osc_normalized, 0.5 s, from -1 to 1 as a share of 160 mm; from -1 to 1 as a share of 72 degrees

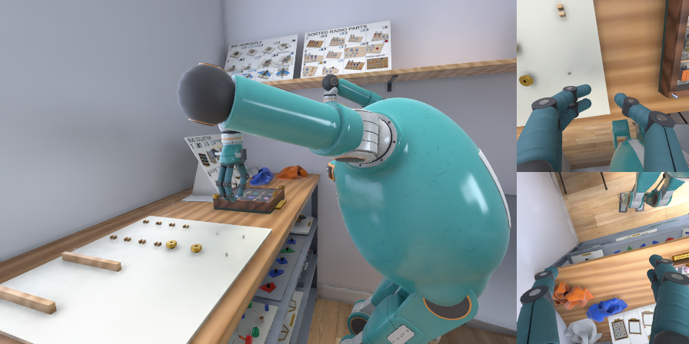R 291 -358 245, 0 0 -100, 0 100 0, 126, tips 0 -75 146, 12 74 147, -12 74 147. L 394 238 107, 0 -2 -100, -1 -100 2, 33, tips 0 25 145, 12 -25 146, -12 -24 147. Base. Camera -43 822 299, 51 -84 -17, -86 -52 -3

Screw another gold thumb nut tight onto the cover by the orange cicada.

[0.000, 0.000, 0.000, 0.000, 0.000, 0.000, -1.00, 0.000, 0.000, 0.000, 0.000, 0.000, 0.000, 0.000, 0.000, 0.000, -0.022, 0.725, -0.019, 0.005, 0.002, 0.505, 0.48, 0.000, 0.000, 0.000, 0.000, 0.000, 0.000, 0.000, 0.000, 0.000, 0.000, 0.000, 0.000]
